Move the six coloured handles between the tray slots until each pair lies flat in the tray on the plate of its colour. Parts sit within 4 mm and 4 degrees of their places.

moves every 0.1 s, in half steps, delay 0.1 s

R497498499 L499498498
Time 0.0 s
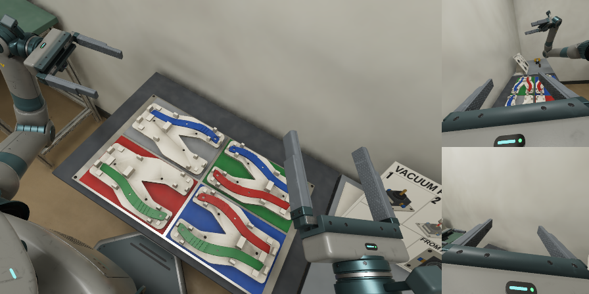C562 R556585301500507600597524498128e601650222 L448630369596507474473505404128e368705364

R499494498 L499494498
R499482498e499486503 L499482498e502484499
R498464496e499468503 L497464499e502466499
R496444497e499448503 L496444497e501448502
R496432497e502436504 L496432497e501436506
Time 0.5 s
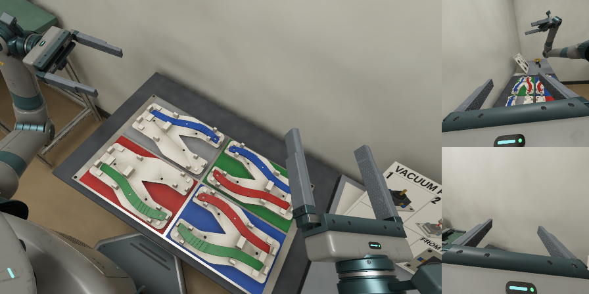C562 R557581302500507600597524498128e601646222 L448627369596507474473505404128e368701365

R496432497e502434504 L498432496e501436506
R499436498e501440502 L499436498e500438504
R497442499e499446503 L499444498e500446500
R497444499e499448503 L497446499e502448499
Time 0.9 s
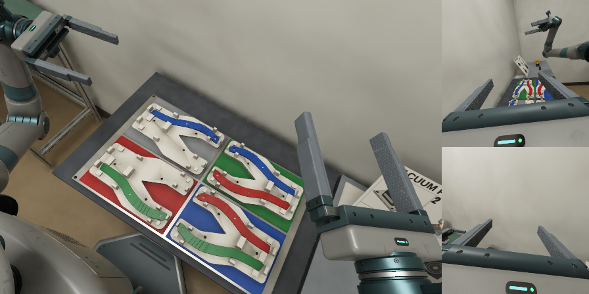C562 R557571301501507600597524498128e601635223 L448616369596507474473505404128e367690366

R496446497e499450503 L497446499e502448499
R496452497e498458501 L497452499e502454495
R498468496e498472501 L499468498e502466490
Re498490501 L499484498
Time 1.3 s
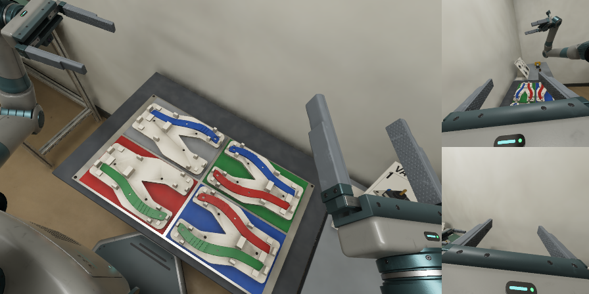C562 R556562301500507600597524498128e601627222 L448607369596507474473505404128e367682365

R499494498
hold
hold
hold
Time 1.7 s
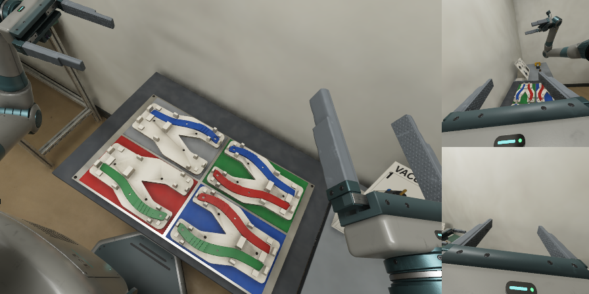C562 R557561301500507600597524498128e601627222 L448607369596507474473505404128e367682364

hold
B499499500
B493493500
B482483500
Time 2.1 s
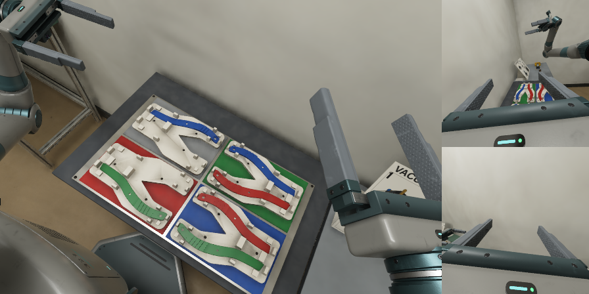C562 R557561301500507600597524498128e601627221 L448607369596507474473505404128e368682363

B471471500
B463463500
B459460500
B460462500
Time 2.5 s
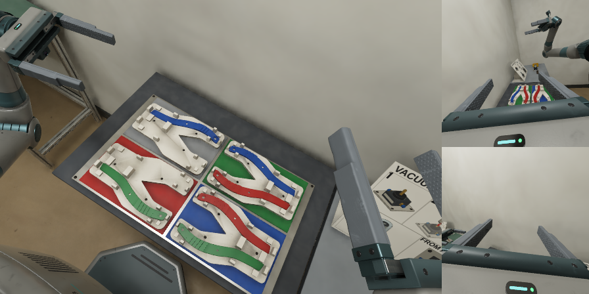C562 R562561281501507600597524498128e606627202 L453606349596507473473505404128e372681345

B467468500
B477477500
hold
hold
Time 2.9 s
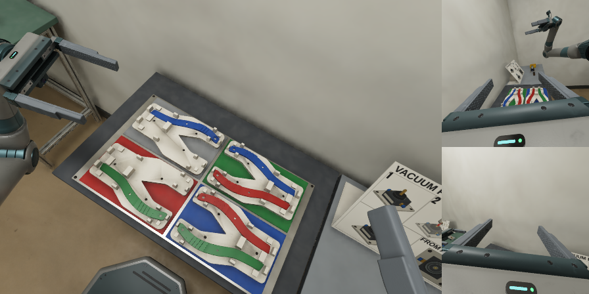C562 R566561267500507600597524498128e609627189 L457606335596507474473505404128e376682330

hold
hold
hold
hold
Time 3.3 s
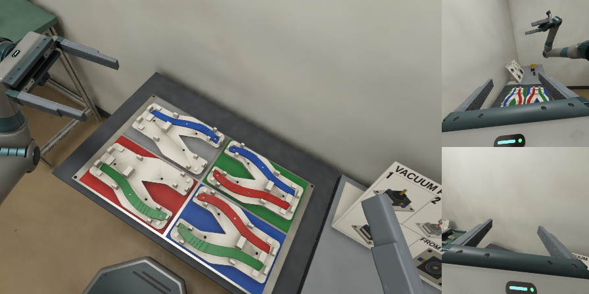C562 R565561270500507600597524498128e609627190 L456607337596507474473504404128e376682331

hold
hold
L496500502
hold
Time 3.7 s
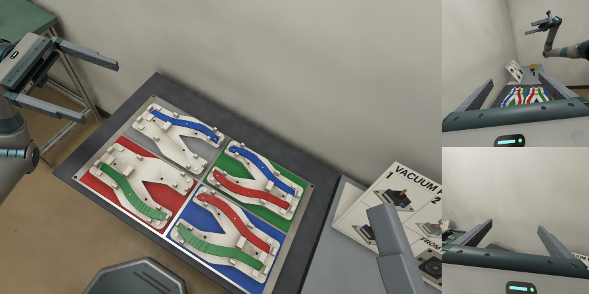C562 R565561268500507600597524498128e609627189 L456606336596507474473505404128e376682331

hold
hold
hold
hold
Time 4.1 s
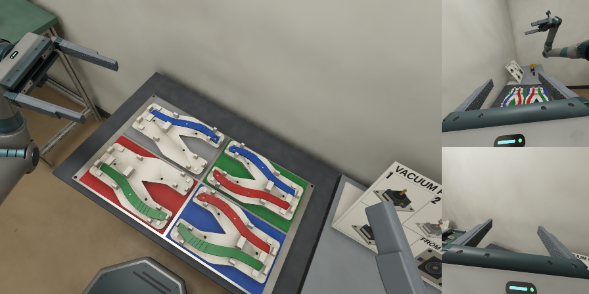C562 R565561268500507600597524498128e609627189 L456606336596507474473505404128e376682331

L499498498
L503498496500502500500
L509496496500504500500
L517496494499508498500
L525494492499510498500e515494508
L531494491497514499500e519492511
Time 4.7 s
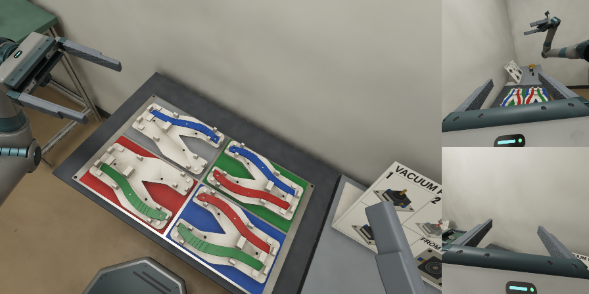C562 R565561268500507600597524498128e609627189 L458606336595507471471505405128e377681332

L539494490497516499500e520490514
L547492486496518497500e528490515
L554492483496520497500e533488517
L562492481496522497500e538484519
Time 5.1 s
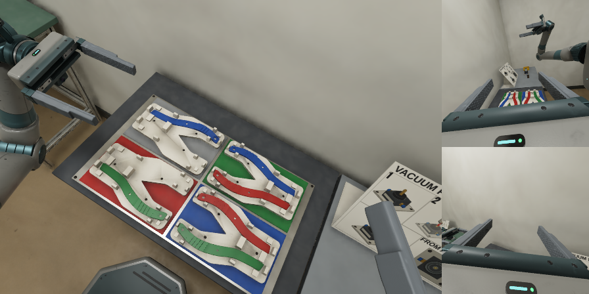C562 R565561268500507600597524498128e609627189 L465605334592505462462503408128e381680334

L567494478495524498500e541482520
L575496476495526498500e546480522
L583496473493526499500e549476523
L588498470494526501500e552472524
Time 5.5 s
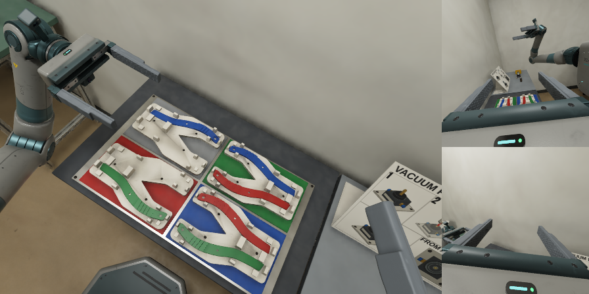C562 R565561268501507600597524498128e609627189 L477605330586503449449501414128e387677337

L593502468493526504500e554470525
L598506463493526504500e556466524
L603512461494526505500e556464524
L609518458494524505500e558460523
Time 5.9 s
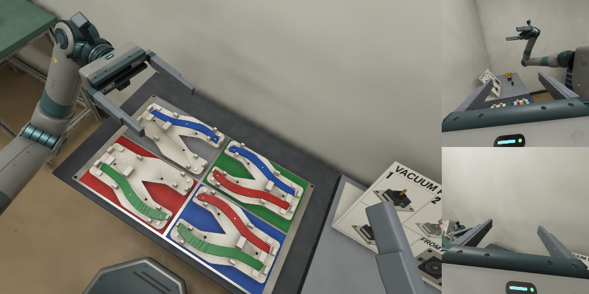C562 R565561268501507600597524498128e609627189 L495606324575502434434496425128e399670342

L612526456495522507500e560458522
L613534453494520510500e560456522
L615540453495518512500e562452521
L613550453496516515500e561450519
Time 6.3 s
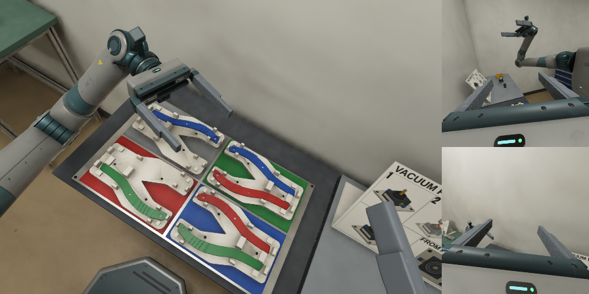C562 R565561268501507600597524498128e609627189 L514611316566504425425490434128e409663345

L612560456499512516500e560446517
L609572458502510517500e561444515
L604582462504506518500e555444513
L600590467505504520500e554442511
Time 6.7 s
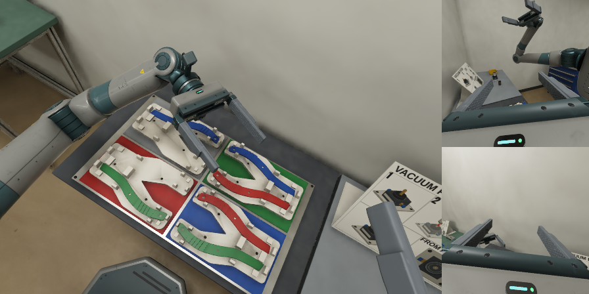C562 R565561268501507600597524498128e609627189 L531620310559508420422483440128e416657347

L593598477508500521500e552440510
L587606486512498521500e548438508
L576612496515494522500e546438507
L566614508519492520500e545440505
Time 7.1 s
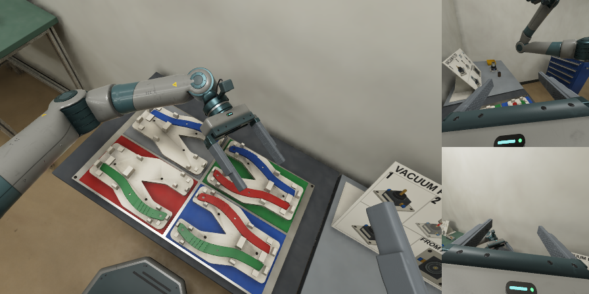C562 R565561268501507600597524498128e609626189 L548639305557520420424477440128e427645349

L556616519521490521500e544440503
L549614532523490520500e540440500
L538610541525490519500e539440499
L530606552527488518500e539440499
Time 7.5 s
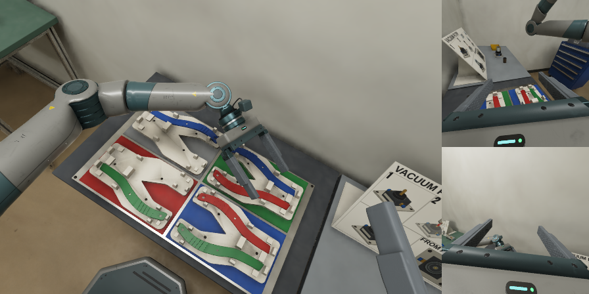C562 R565561268501507600597524498128e609626189 L557656308557534425429476434128e432637349

L522598563528488515500e534446497
L515590571529488515500e533450495
L508580576530488512500e529452495
L503570579530488512500e529454495
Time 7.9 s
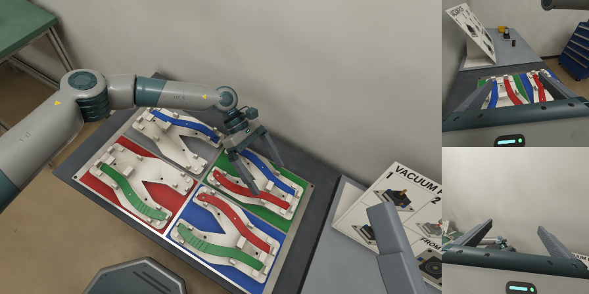C562 R565561268501507600597524498128e609626189 L561673319558549435435481427128e438629349

L499560580528490511500e525458492
L495550580527490509500e523458493
L492540580526492507500e523464493
L490532571524492508500e519470493
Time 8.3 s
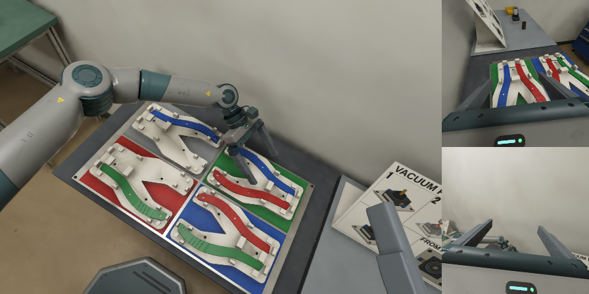C562 R565561268501507600597524498128e609626189 L562683332558562447440489421128e441621348

L490526565521492507500e522474494
L491518558519494506500e517476494
L491514549515494504500e514480493
L492508538513496503500
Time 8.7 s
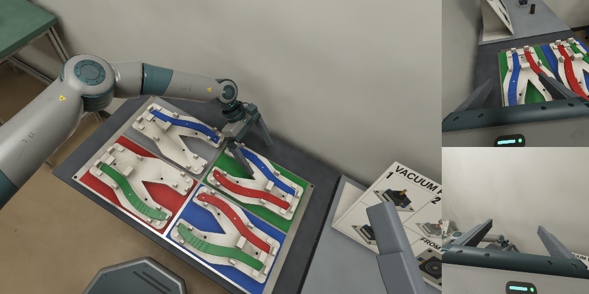C562 R565561268500507600597524498128e609626189 L561688343558569457443496418128e444616347

L494504525
L495502513
L496500506503500501500
L496498500
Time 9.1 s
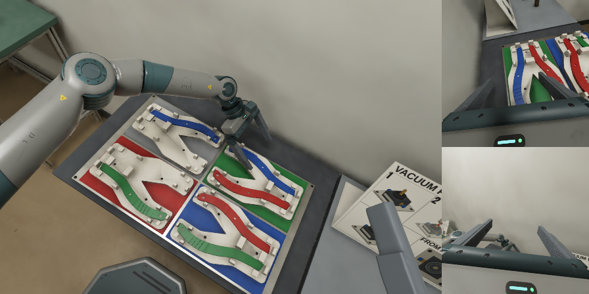C562 R565561268500507600597524498128e609626189 L560689348558572461444499417128e445614347

hold
hold
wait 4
L495496498
hold
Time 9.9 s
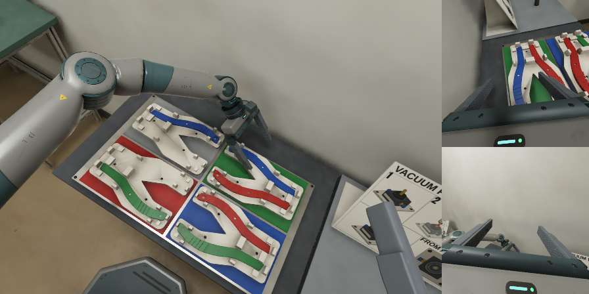C562 R565561268500507600597524498128e609626189 L560689348557572461444500417128e444614347

hold
hold
L496506497500500500460
L496518497500500500460
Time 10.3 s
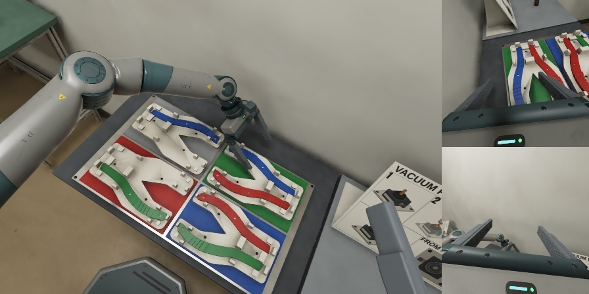C562 R565561268500507600597524498128e609626189 L560689348557572461444500417128e444613347

L496540497502500499460
L496554497501498497460
L496558497
L497546499
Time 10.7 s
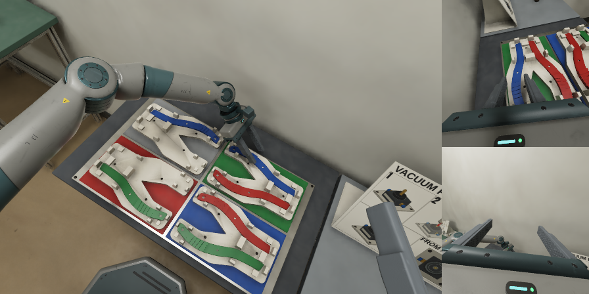C562 R565561268500507600597524498128e609626189 L560697347558572462445500417048e444619347

L497528499500500500500
hold
hold
L496498500500500500460
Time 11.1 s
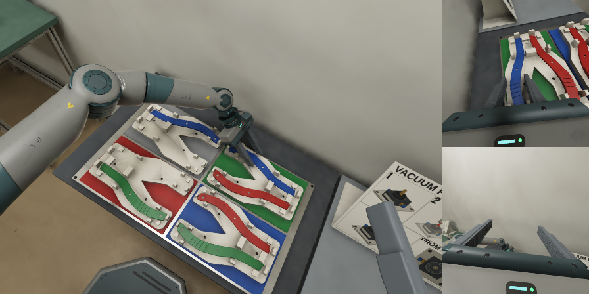C562 R565561268500507600597524498128e609626189 L560700347558572462445500417048e445622347

L496498500500500500460
L496498500500500500460
L497498499500500500490
L497498499500500500490
L497498499500500500490
hold
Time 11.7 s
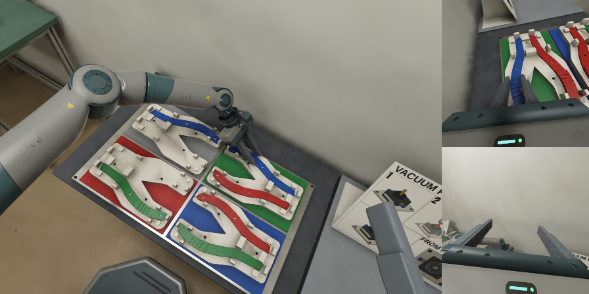C562 R565561268500507600597524498128e609626189 L560700347558572462445500417030e445622347

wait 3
L496482497
L496468497
L495452498500498500500
L492450497500494500500
L481460494500482500500e470446512
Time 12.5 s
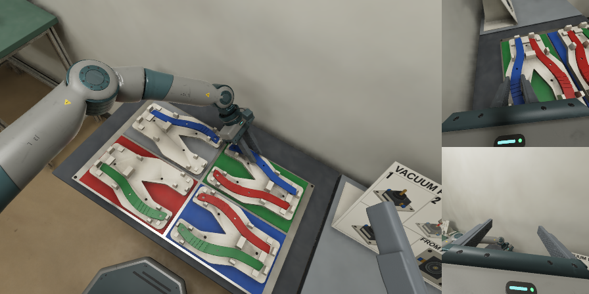C562 R565561268500507600597524498128e609626189 L560696347558572462445500416030e444619347

L467476487500468500500e452428517
L449486483500450500500
L438490477500438500500
L438490479499440498500
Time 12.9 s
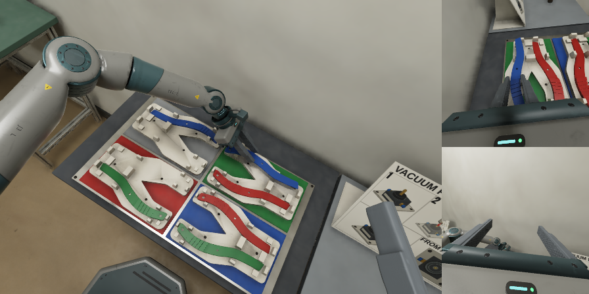C562 R565561268500507600597524498128e609626189 L555692346564572475463500407030e437607350

L450490484499452498500
L463494489500464500500
L471494492500472500500
L474494493500474500500e528446471
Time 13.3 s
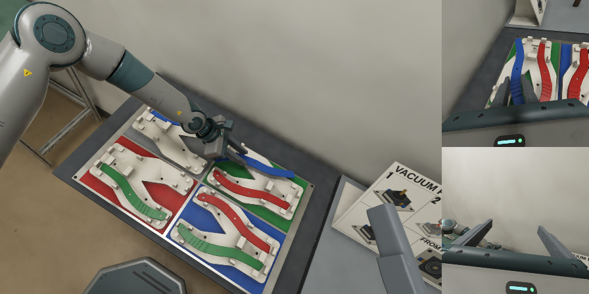C562 R565561268500507600597524498128e609627189 L547691343570572493490500400030e437586346

L472494494500474500500e518460478
L471496494501474502500e515468481
L465496493501466502500e515470481
L453494490500452500500e520466477
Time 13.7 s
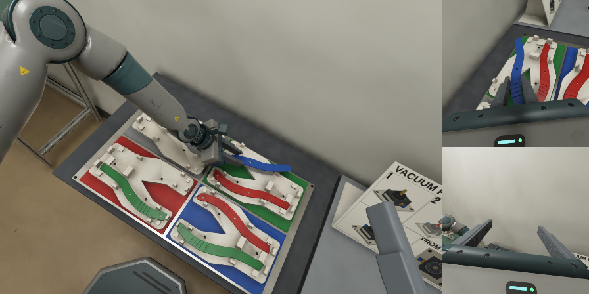C562 R565561268500507600597524498128e609626189 L543690342570572504505500400030e440578341

L440494487500436500500e523466475
L427494487500422500500e525480479
L419494489501414502500e521506492
L413496491501408502500e514538511
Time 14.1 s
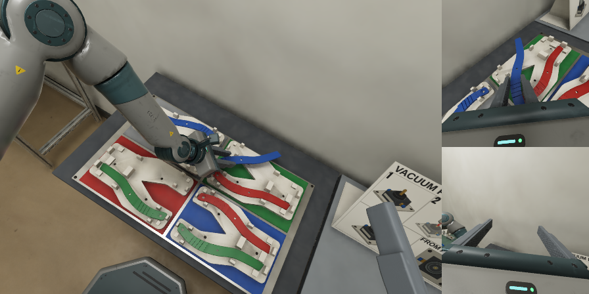C562 R565561268500507600597524498128e609626189 L532689340562571532546500411030e443573338

L412498494501406502500e515566522
L415500499500404500500e518588527
L417500503500404500500e531580514
L421502507500404500500
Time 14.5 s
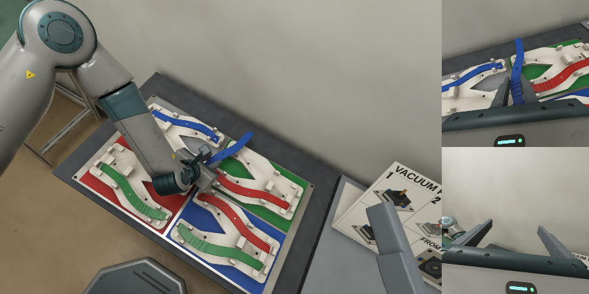C562 R565561268500507600597524498128e609626189 L518690340536572559585500448030e446584341

L427502509500404500500
L430502512502404499500
L432504516502404499500
L434506519502404499500
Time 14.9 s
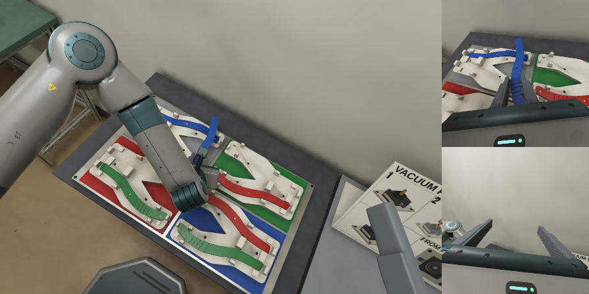C562 R565561268500507600597524498128e609626189 L507690342505572569600501493030e452589340

L435508523502404499500e526540494
L438508524502404499500e522530494
L442508526502406499500e514530497
L445508525500412500500e504534505
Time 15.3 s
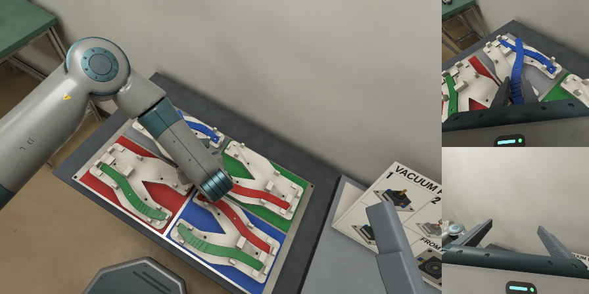C562 R565561268501507600597524498128e609626189 L497692346467572562589500546030e456595338

L452508524500422500500e495536509
L462504518502440499500
L473504513502460499500
L485500505502478499500
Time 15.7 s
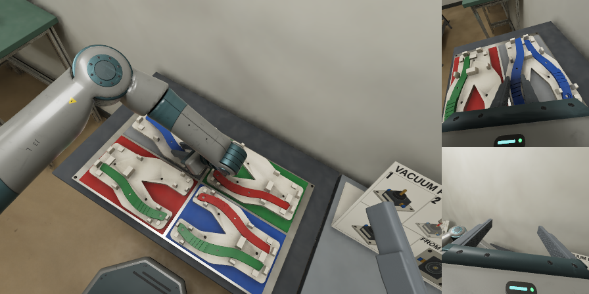C562 R565561268500507600597524498128e609626189 L489693350444572541559500581030e456601340

L492500502
hold
hold
hold
hold
